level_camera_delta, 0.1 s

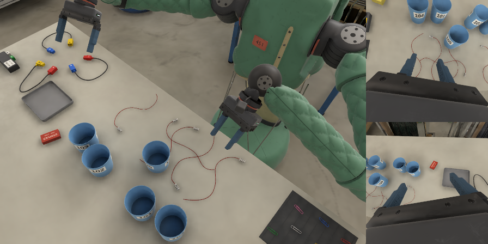R -355 556 714, -32 67 -67, -92 -5 39, 110. L 114 680 427, -50 77 -40, -64 -1 77, 52. Camera 840, 0 81 58, 100 0 0

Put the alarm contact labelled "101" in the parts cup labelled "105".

R500500499500500500500 L471518546501496499496
